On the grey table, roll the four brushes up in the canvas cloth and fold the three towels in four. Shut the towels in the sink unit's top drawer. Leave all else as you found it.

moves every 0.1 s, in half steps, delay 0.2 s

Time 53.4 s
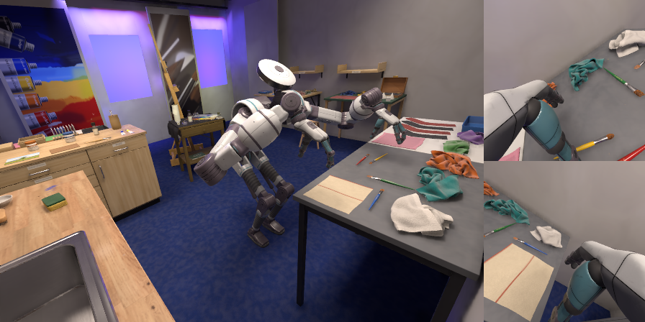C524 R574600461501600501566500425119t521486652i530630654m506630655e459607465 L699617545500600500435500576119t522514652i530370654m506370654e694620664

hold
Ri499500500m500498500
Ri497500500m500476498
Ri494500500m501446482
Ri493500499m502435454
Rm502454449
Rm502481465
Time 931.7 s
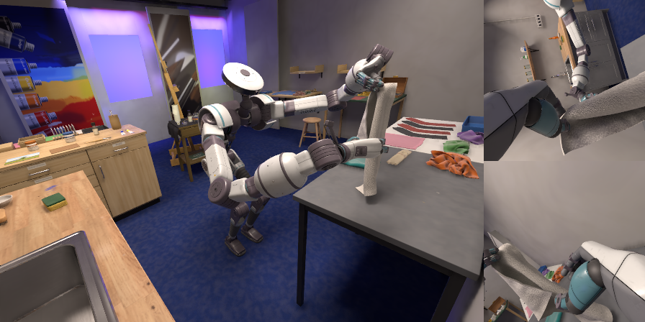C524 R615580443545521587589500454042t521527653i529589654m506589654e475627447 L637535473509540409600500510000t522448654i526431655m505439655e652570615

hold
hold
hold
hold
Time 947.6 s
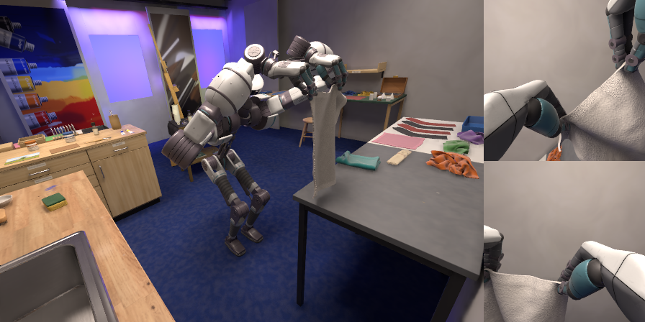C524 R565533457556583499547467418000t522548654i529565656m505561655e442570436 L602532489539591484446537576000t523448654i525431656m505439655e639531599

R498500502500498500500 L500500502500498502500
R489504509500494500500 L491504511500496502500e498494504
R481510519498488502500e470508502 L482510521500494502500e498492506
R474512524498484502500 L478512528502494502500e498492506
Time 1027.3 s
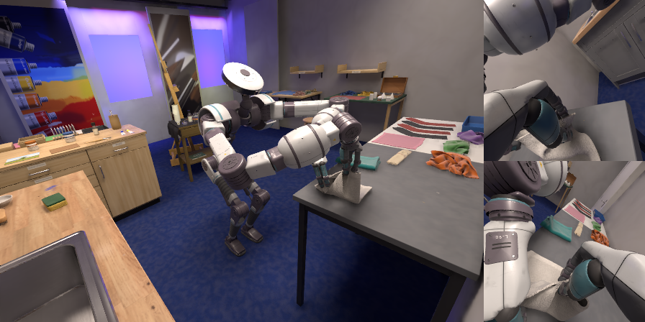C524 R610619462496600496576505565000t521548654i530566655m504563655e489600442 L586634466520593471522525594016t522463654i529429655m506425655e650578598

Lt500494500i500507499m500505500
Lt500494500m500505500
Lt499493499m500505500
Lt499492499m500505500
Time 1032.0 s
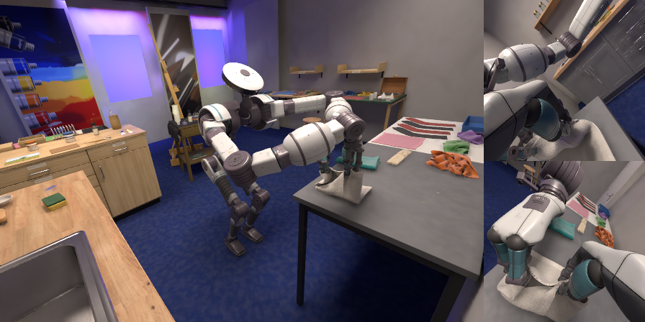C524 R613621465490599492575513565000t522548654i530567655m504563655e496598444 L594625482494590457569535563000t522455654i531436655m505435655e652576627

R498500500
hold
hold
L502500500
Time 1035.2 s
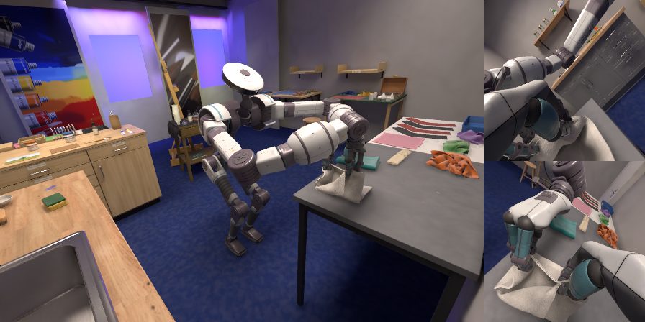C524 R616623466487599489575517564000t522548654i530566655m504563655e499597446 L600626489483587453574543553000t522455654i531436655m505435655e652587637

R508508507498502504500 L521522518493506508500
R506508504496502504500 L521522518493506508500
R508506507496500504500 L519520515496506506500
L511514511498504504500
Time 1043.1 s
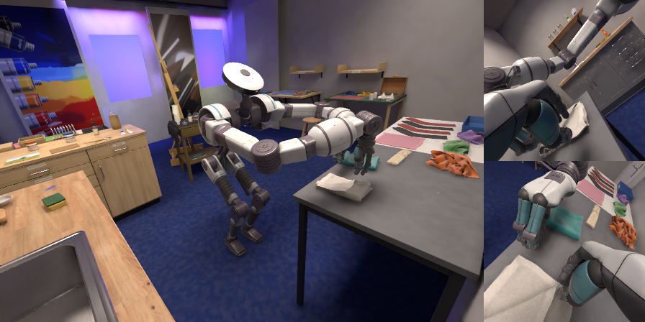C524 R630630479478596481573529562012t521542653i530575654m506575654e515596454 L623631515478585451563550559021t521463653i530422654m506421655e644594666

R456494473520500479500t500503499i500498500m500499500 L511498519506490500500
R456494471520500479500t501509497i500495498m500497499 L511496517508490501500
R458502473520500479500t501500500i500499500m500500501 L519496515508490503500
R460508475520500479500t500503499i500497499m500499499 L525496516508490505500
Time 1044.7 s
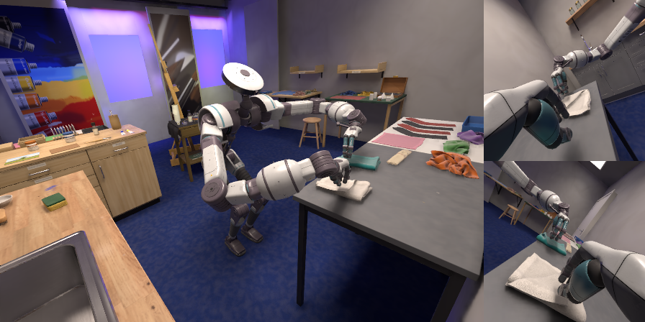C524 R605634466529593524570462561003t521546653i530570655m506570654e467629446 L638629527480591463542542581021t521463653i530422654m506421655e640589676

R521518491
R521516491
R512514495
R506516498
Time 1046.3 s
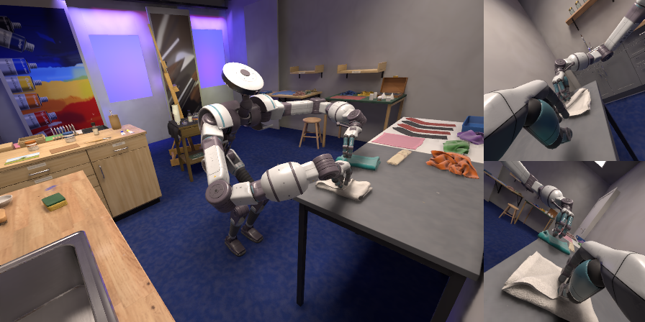C524 R610641474529593524570463561003t521546653i530570655m506570654e471632448 L638629527480591463542542581021t521463653i530422654m506421655e640589676

R500500532
R500500530
R501500520
R502500506502500500500t500500501
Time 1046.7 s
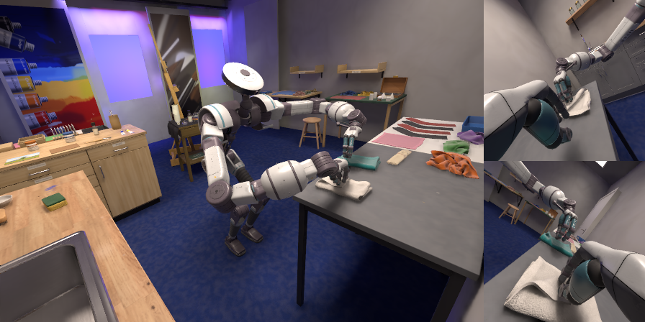C524 R610641480529593524570463561003t521546653i530570655m506570654e471633449 L638629527480591463542542581021t521463653i530422654m506421655e640589676

R500500500
hold
R500500502
R497500508505500492500
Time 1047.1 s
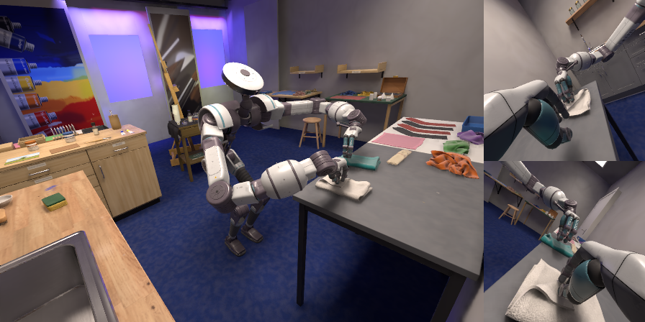C524 R610641482528593525570462560003t521546653i530570655m506570654e471634449 L638629527480591463542542581021t521463653i530422654m506421655e640589676

R495500516511500487500
R493502520515500483500
R495502520515500483500
R496504522515500483500
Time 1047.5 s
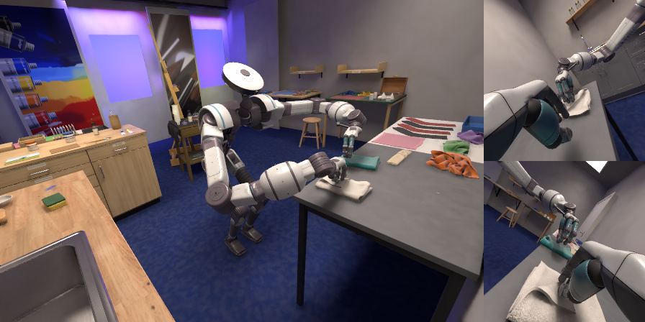C524 R610641484533590528568457559003t521546653i530570655m506570654e469637450 L639629527480591463542542580021t521463653i530422654m506421655e640589676

R496502522513500483500e480538521
R496504526509500489500
R498500528
R500500532
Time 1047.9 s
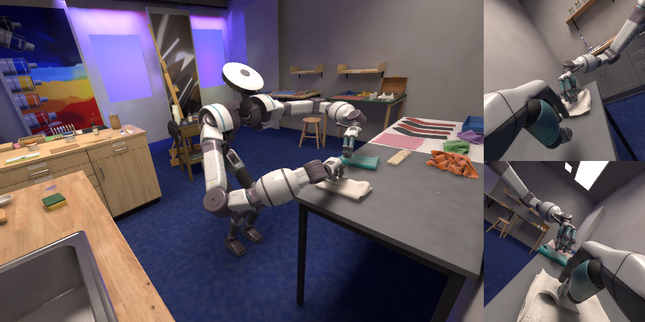C524 R609641490544581537562442553003t521546653i530570655m506570654e464647455 L639629527480591463542542581021t521463653i530422654m506421655e640589676

R500500530
R500500530 L500500500
R500500528
R501500518
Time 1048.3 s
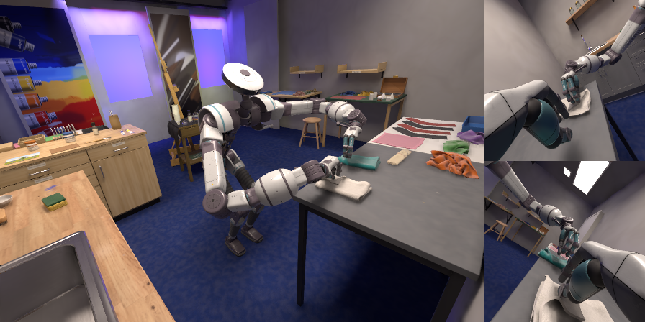C524 R609641495545581538561441553003t521546653i530570655m506570654e464648456 L639629527480591463542542581021t521463653i530422654m506421655e640589676

R499500508
hold
hold
R500488494
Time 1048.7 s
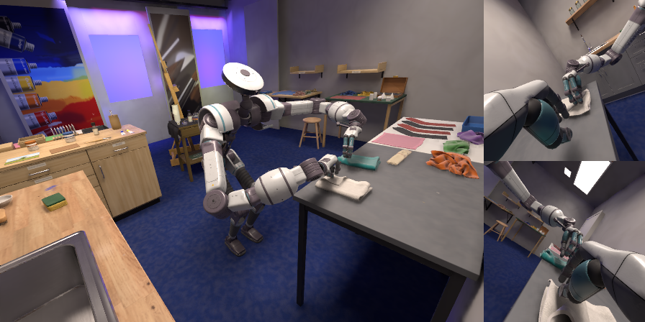C524 R609641499545581538561441553003t521546653i530570655m506570654e464648456 L638629527480591463542542581021t521463653i530422654m506421655e640589676

R499474490
R499466488
R499470486
R500484474e501484490
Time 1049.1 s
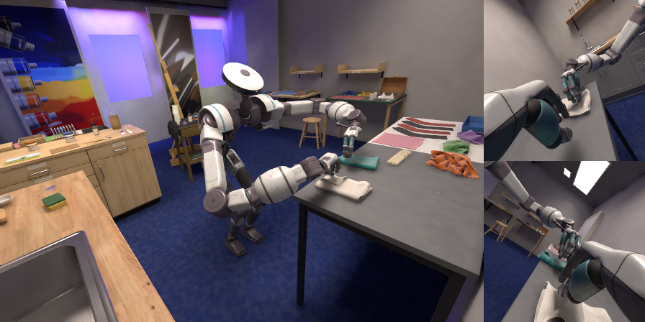C524 R609637497545581538561441553003t521546653i530570655m506570654e465646455 L638629527480591463542542581021t521463653i530422654m506421655e640589676

R503498458
R504504450
R506506450
R506506450
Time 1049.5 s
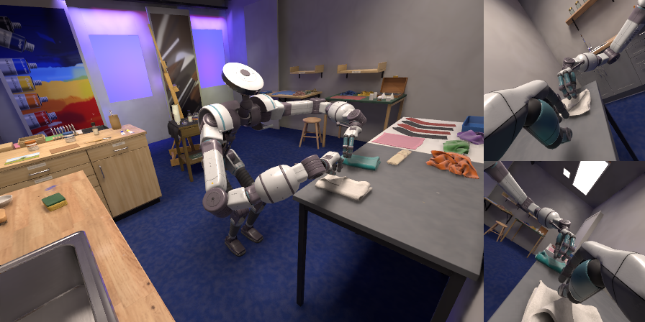C524 R609635491545581538561441553003t521546653i530570655m506570654e465644454 L638629527480591463542542581021t521463653i530422654m506421655e640589676

R505506454
R502510470
R501516488
R502520498
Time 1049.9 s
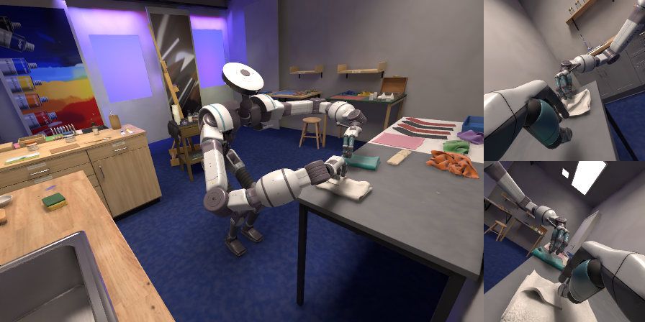C524 R610636482545581539561441553003t521546653i530570655m506570654e466644454 L638629527480591463542542581021t521463653i530422654m506421655e640589676

R502518500
R502518500
R500518500
R499512510
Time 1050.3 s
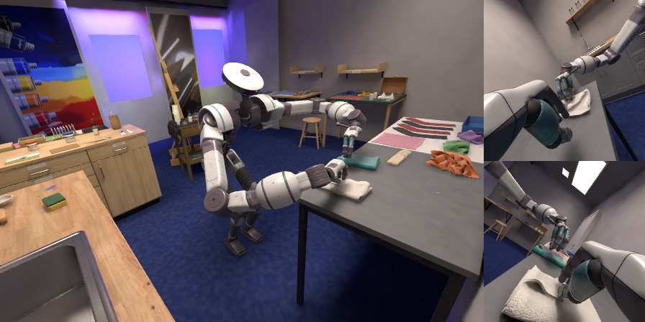C524 R610640481545581538561441553003t521546653i530570655m506570654e466646455 L638629527480591463542542581021t521463653i530422654m506421655e640589676

R501504520e496498498
R500500528
R500500528
R500500528
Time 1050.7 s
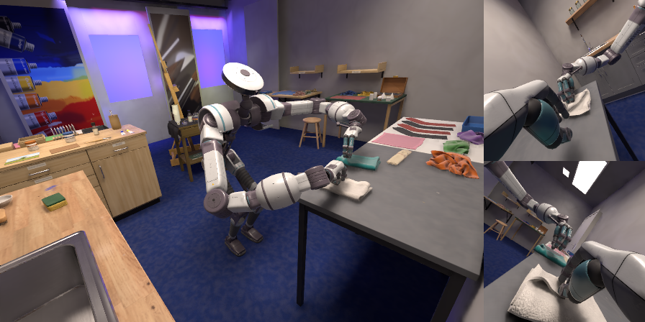C524 R610641484545581538561441553003t521546653i530570655m506570654e465646455 L638629527480591463542542581021t521463653i530422654m506421655e640589676

R502500526
R502500528
R500500528
R500500528t501499500
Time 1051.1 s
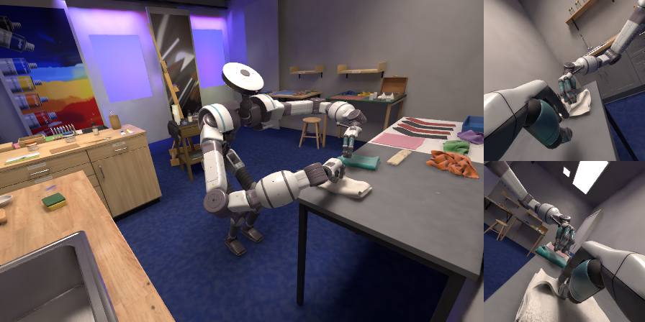C524 R610642489545581538561441553003t521546653i530570655m506570654e465647455 L638629527480591463542542581021t521463653i530422654m506421655e640589676

R500500524
R501500518
R500500506t502500499
hold
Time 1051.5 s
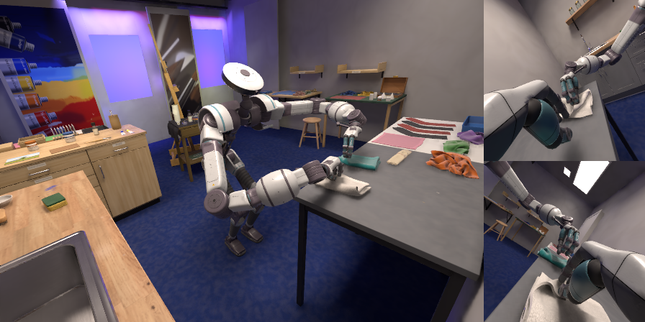C524 R610641494545581538561441553004t521545653i530570655m506570654e465648456 L638629527480591463542542581021t521463653i530422654m506421655e640589676

hold
hold
R500488500t501500501
R500476500i500498499m500499499
R500468500t500504499i500495498m500498499
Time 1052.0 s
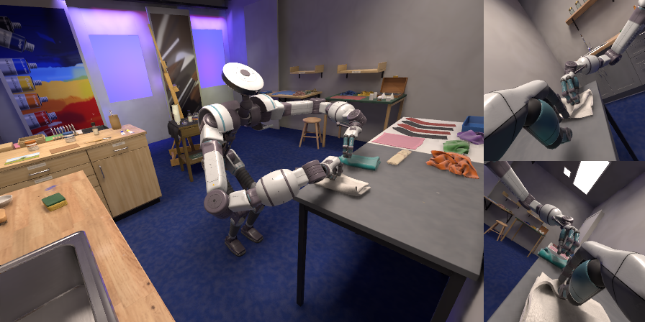C524 R610641495545581538561441553004t522546652i530570655m506570654e465648456 L638629527480591463542542581021t521463653i530422654m506421655e640589676

R500470500t499500500i500501500m500501500
R500470500
R498470498500500502500e503478486
R483472481493500508500e494462475
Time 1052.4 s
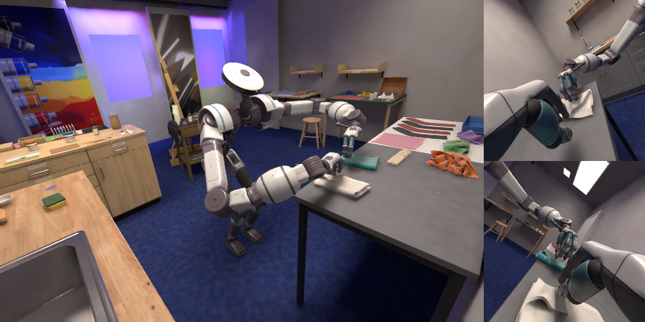C524 R610635495545581538561441553001t522547653i530568654m506569654e467645455 L638629527480591463542542581021t521463653i530422654m506421655e640589676

R467478459487500515500e482448469
R458480449485500519500e478442466
R458482449485500519500e480442468
R457482451485500519500
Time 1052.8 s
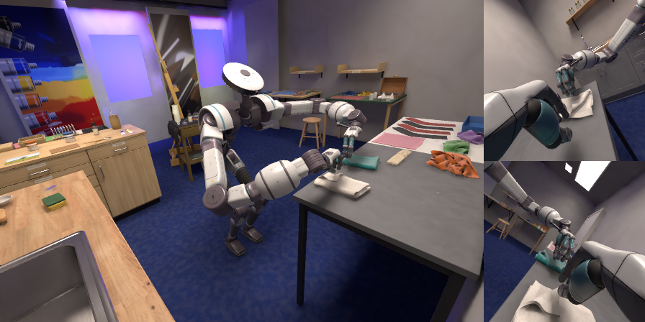C524 R607631491540585534564447555004t521546653i530570654m506570654e465638451 L639629527480591463542542580021t521463653i530422654m506421655e640589676

R457480451484500521500
R458480449482500521500
R461482453485500519500
R476490470489500511500
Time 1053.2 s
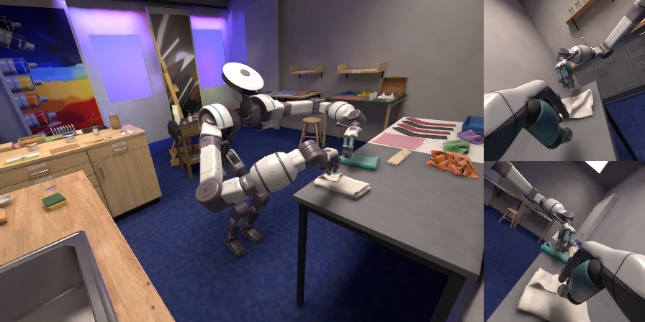C524 R597627479528593524571463560004t521546653i530570654m506570654e461627445 L638629527480591463542542580021t521463653i530422654m506421655e640589676

R491496489496498506500
hold
hold
R499504512507500492500t500498500i500502500m500502500
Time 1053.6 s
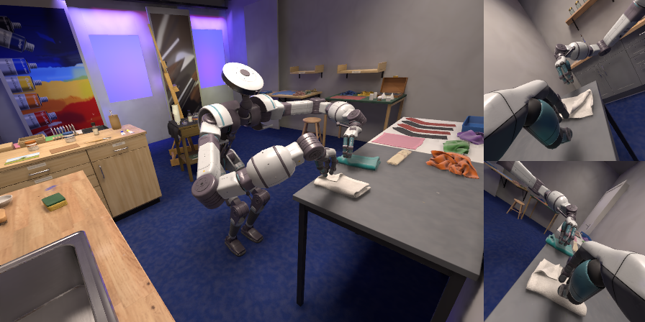C524 R591625473520596517573474563004t521546653i530570654m506570654e459621442 L638629527480591463542542581021t521463653i530422654m506421655e640589676

R498508524515500483500t500494500i500506500m500506500
R496512530518500479500t500491500i500509500m500509500e465546517
R496510528518502477500t500489500i500510500m500510500e464546519
R498508528520500477500t500489500i500511500m500511500
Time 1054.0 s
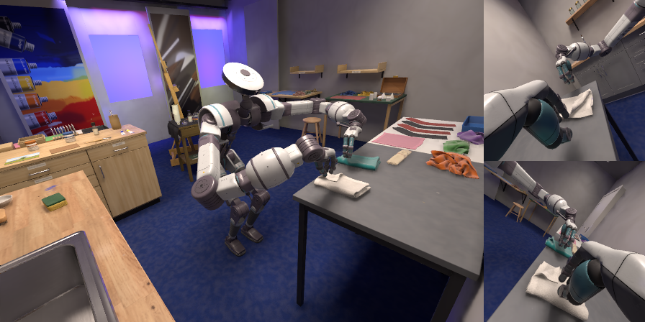C524 R592625475525594522571467562009t521543653i530572654m506573654e457624443 L638629527480591463542542580021t521463653i530422654m506421655e640589676

R498512530520500479500t500489500i500511500m500511500
R498512530520500479500t500492500i500508500
R498512528518500479500
R500514522513500483500
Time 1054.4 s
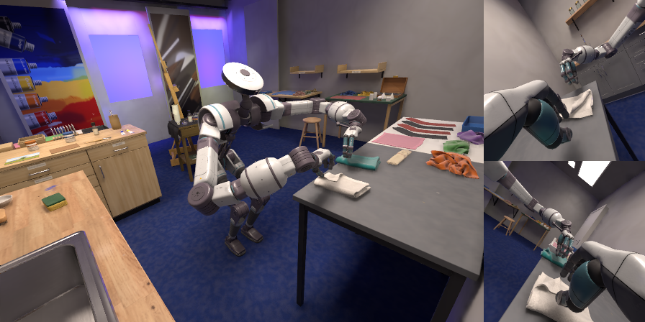C524 R592627482539586533565449556036t521530653i530586654m506587654e451635448 L638629527480591463542542581021t521463653i530422654m506421655e640589676

R501516518511500489500
R503518514509500491500
R503518512509500491500
R503518512509500491500
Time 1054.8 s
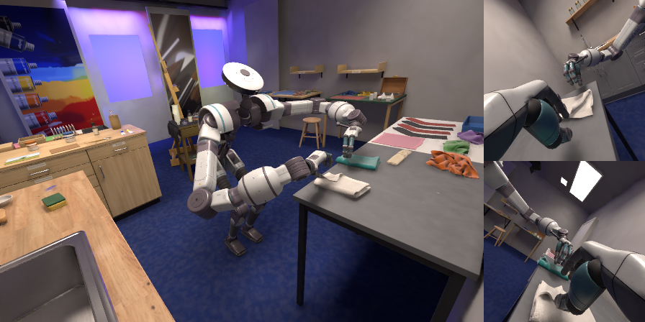C524 R592629487549576542558435549044t521526653i530590654m506590654e447646455 L638629527480591463542542581021t521463653i530422654m506421655e640589676

R501516512509500491500
R501518514507500490500e495526520
R503516512507500492500
R505514510
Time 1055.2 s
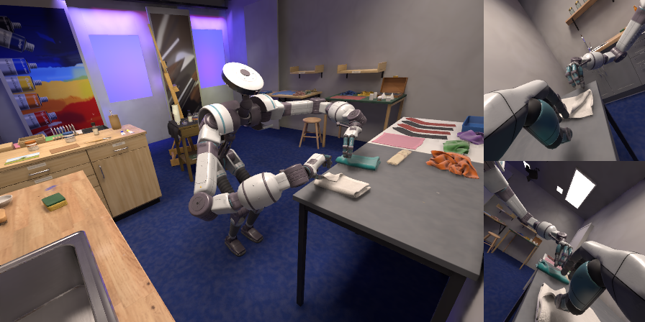C524 R593633490554570547553428545044t521526653i530590654m506590654e446653460 L638629527480591463542542581021t521463653i530422654m506421655e640589676

R507512511502500498500
R509510511
R509510511
R513506511
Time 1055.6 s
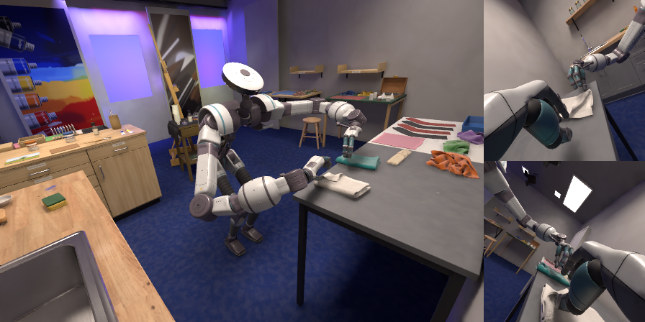C524 R594635492556567548551426543044t521526653i530590654m506590654e447655461 L638629527480591463542542581021t521463653i530422654m506421655e640589676

R517504513
R521500514
R519500513
R511500509
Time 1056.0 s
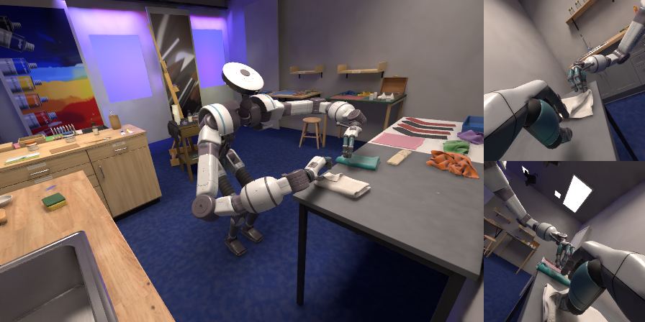C524 R597637495556567549551426543044t521526653i530590654m506590654e450657462 L638629527480591463542542581021t521463653i530422654m506421655e640589676

R504500502
hold
hold
R512500499
R526498500
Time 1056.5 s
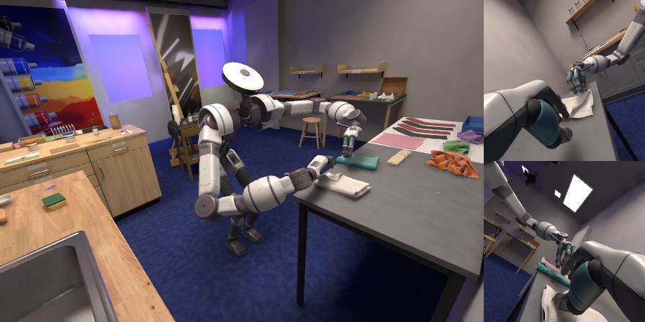C524 R599637497556567548551426543044t521526653i530590654m506590654e452657463 L638629527480591463542542581021t521463653i530422654m506421655e640589676

R532498502
R530496504
R526494504e524494496
R522490506e521492493
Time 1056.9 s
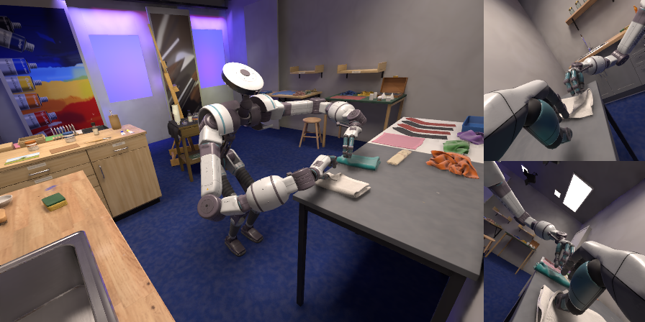C524 R604636497556567549551426543044t521526653i530590654m506590654e458657463 L639629527480591463542542581021t521463653i530422654m506421655e640589676

R518488507e518492495
R517488509e518494497
R515490513e516496499
R513494519e514500501
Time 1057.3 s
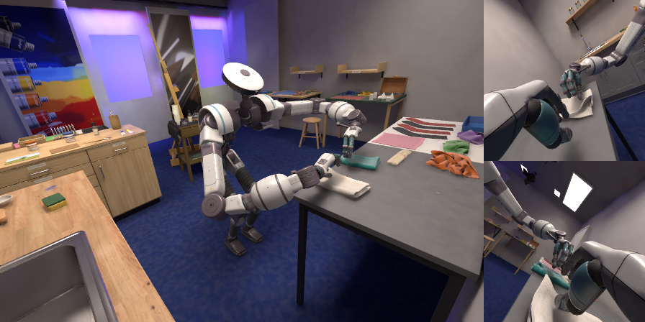C524 R608635498556567549551426543044t521526653i530590654m506590654e461656462 L638629527480591463542542581021t521463653i530422654m506421655e640589676

R512496523e512500501
R512496523
R510496523
R510496523
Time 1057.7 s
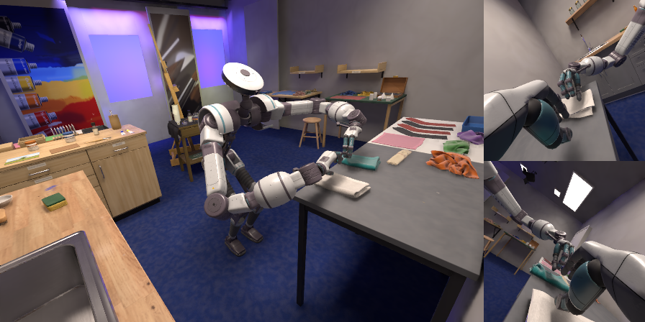C524 R612633502556567548551426543044t521526653i530590654m506590654e465655462 L638629527480591463542542581021t521463653i530422654m506421655e640589676

R507498515
hold
hold
hold
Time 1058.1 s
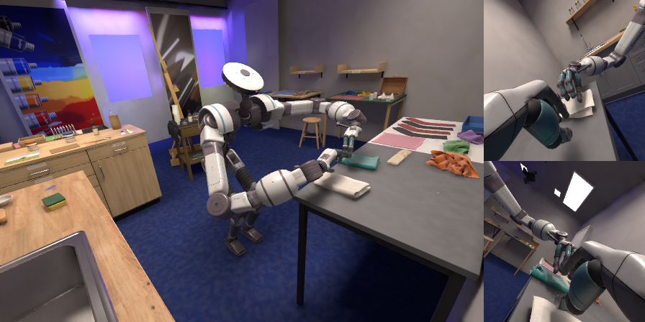C524 R613632506556567548551426544044t521526653i530590654m506590654e466655462 L638629527480591463542542581021t521463653i530422654m506421655e640589676

hold
R487486487498500502500t500502500i500499500m500499500 L501500492504490500500t500502500i500497500m500498499
R474474474496502506500t500503500m500500501 L499500484506480498500t500505500i500494500m500495499
R464464467493504508500t501508499i500496500m500498500 L495498480506474496500t500509500i500491500m500491500
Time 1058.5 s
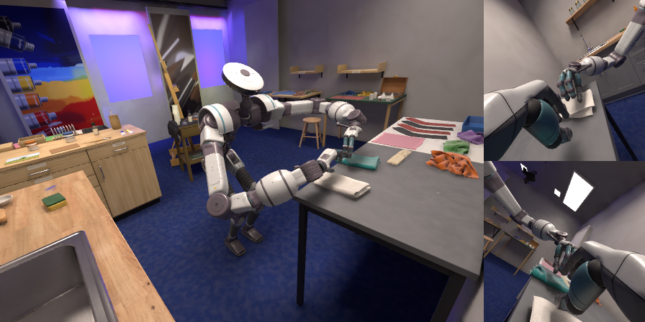C524 R613632506556567548551426544044t521526653i530590654m506590654e466655461 L639629527481591463541542581022t521463653i530422654m506421655e640589676

R464466469493502508500t500501500i500498500e470458466 L495498480508474497500t500510500i500490500m500490500
R466466469493502508500t500504499i500497499m500498499e470458468 L499498480508474497500t500511500i500489500m500489500e504484494
R466470467493504508500t500497500i500501500m500499500e468460472 L500502478508474497500t500511500i500489500m500489500
R459474461495508508500t500497501e454462475 L494500473508472499500t500511500i500489500m500489500
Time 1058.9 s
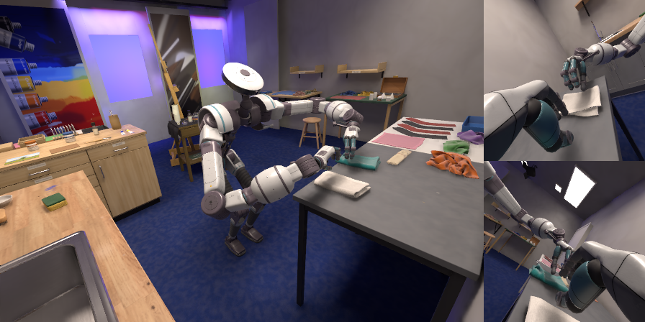C524 R606626499554572544556431546037t522530653i530587654m506588654e459646455 L638629523488593466527536589042t521473653i530410654m506410654e641587675

R449478452495514508500t500497501 L488500469510472499500t500511500i500490500m500490500
R443480450495516508500 L486500467510472499500t500511500i500490500m500490500
R445482450495516508500 L486502467512472501500t501511500i500490500m500489500
R447482450495516510500 L488502467512470501500t501511500i500489500m500489500
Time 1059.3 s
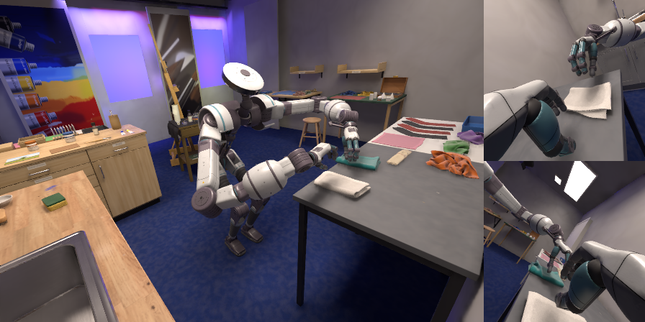C524 R597621490553577537563436544040t521528653i530588654m506588654e448638450 L638629517496595470509530595070t521487653i530396654m506397654e643585670

R447482450495518510500e431454485 L488502465512470499500t500510500i500490500m500490500
R445482450495518508500e429452489 L487502465512470499500t500507500
R443482450495516508500e430456493 L486500467512472499500
R446482448495516510500e436458495 L486500467512472501500
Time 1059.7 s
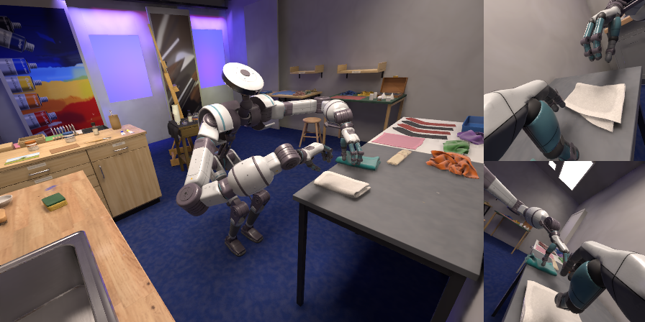C524 R587618480552581529571441538040t521528653i530588654m506588654e437632448 L636630511500597477491523597095t521499653i530384655m506384654e646585663

R447484450495516510500e438458498 L488502467512472501500
R451484452497518510500e442458500 L486504467510474501500
R455484457497518510500e446460500 L482506471508478501500
R457484459497518510500e450460500 L480508472506478502500
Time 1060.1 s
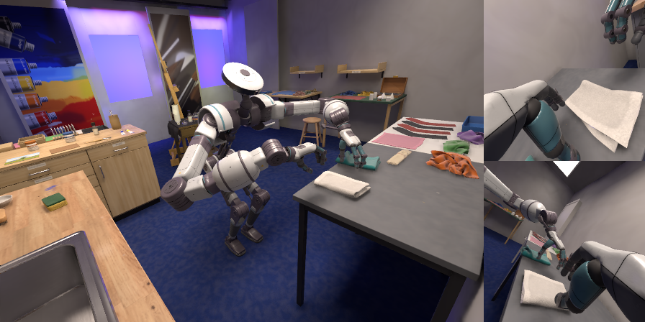C524 R574614468549585519579447530040t521528653i530588654m506588654e420621447 L633630504503599487468513594101t521503653i530382655m506381654e650585646

R459486459497518510500 L482508473506478502500
R459486459499520510500 L482508471508480503500
R457484459497520510500 L482508471508480503500
R457484459497518508500 L480510472508480503500
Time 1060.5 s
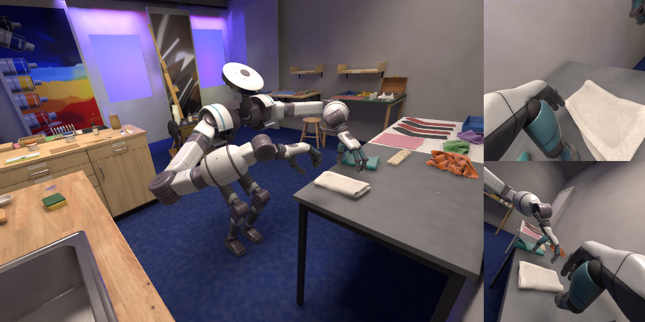C524 R565611458545588511586453519040t521528653i530588654m506588654e410613447 L629632498503600492454508588101t521503653i530382655m506381654e652586634

R457484459497518508500 L482508473508480503500
R459486457499520510500 L482508473508480503500e501494438
R461486461499518510500 L482508473506480502500
R476490474498512506500 L489506483504486502500
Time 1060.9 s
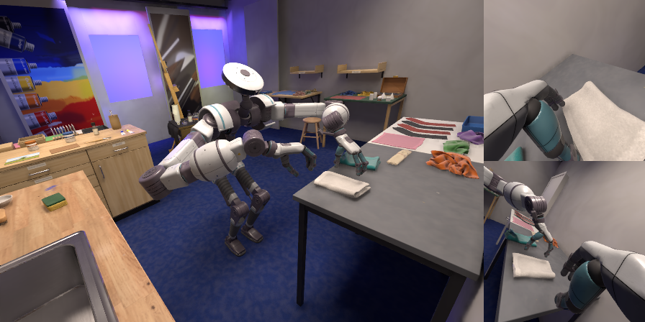C524 R555608449541591504591459507040t521528653i530588654m506588654e402606449 L625633492501600498441502581101t521503653i530382655m506381654e652586621

R491496491
hold
R502500502
hold
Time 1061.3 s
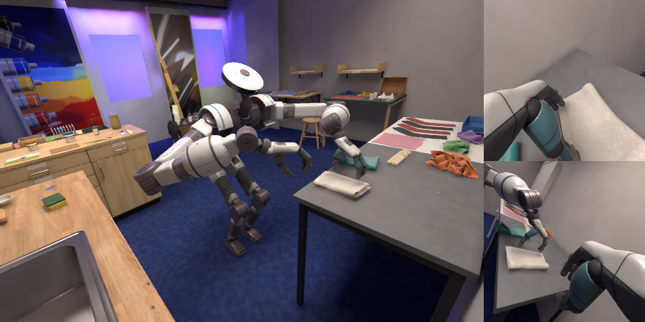C524 R551606445538593500593462501040t521528653i530588654m506588654e399604450 L623634490499600500435500576101t521503653i530382655m506381654e652586617

hold
hold
R500500500
hold
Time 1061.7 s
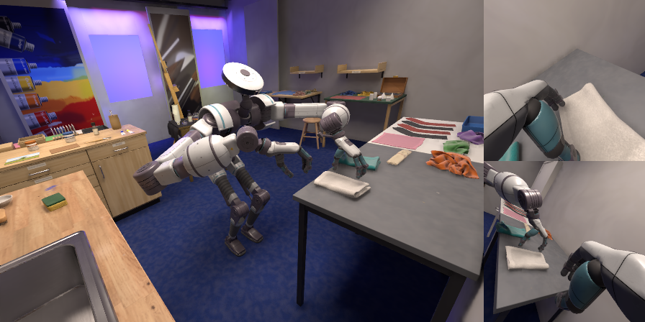C524 R551606445538593500593462501040t521528653i530588654m506588654e399604450 L623634490499600500435500576101t521503653i530382655m506381654e652586617

hold
L496510494
L495520490
L495526490
L497526490
L495526490
